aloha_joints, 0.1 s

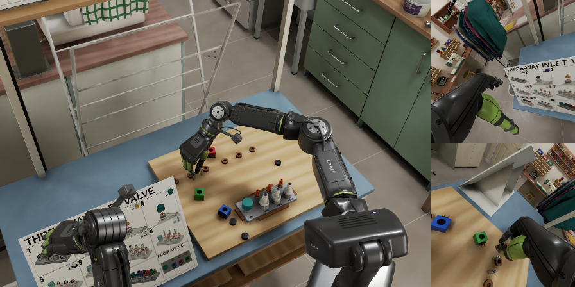R joints 102 59 -107 67 135 -67 -66, 551 -354 96, 2 5 -100, 44 90 6, 0, tips 15 38 125, 16 57 126, 7 45 65, -10 42 58, -22 41 53. L joints 117 29 -74 73 78 -97 41, 567 164 370, 0 0 -100, -100 0 0, 96, tips 15 12 123, 21 -106 124, 4 -106 125, -13 -107 122, -28 -104 102. Torso joints 391. Base. Camera 112 527 1287, 26 -63 -73, -91 -42 3
[2.035, 0.511, -1.297, 1.267, 1.363, -1.698, 0.724, 1.00, 0.015, 0.012, 0.123, 0.021, -0.106, 0.124, 0.004, -0.106, 0.125, -0.013, -0.107, 0.122, -0.028, -0.104, 0.102, 1.783, 1.021, -1.863, 1.162, 2.349, -1.172, -1.146, 0.00, 0.015, 0.038, 0.125, 0.016, 0.057, 0.126, 0.007, 0.045, 0.065, -0.010, 0.042, 0.058, -0.022, 0.041, 0.053, 0.391, 0.000, 0.000, 0.000]

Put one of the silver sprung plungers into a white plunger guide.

[2.037, 0.508, -1.297, 1.262, 1.363, -1.698, 0.721, 1.00, 0.015, 0.012, 0.123, 0.021, -0.106, 0.124, 0.004, -0.106, 0.125, -0.013, -0.107, 0.122, -0.028, -0.104, 0.102, 1.911, 1.224, -1.925, 1.469, 2.252, -1.102, -0.956, 0.00, 0.016, 0.047, 0.122, 0.017, 0.049, 0.123, 0.007, 0.045, 0.065, -0.010, 0.042, 0.058, -0.021, 0.041, 0.053, 0.390, 0.000, 0.000, 0.000]
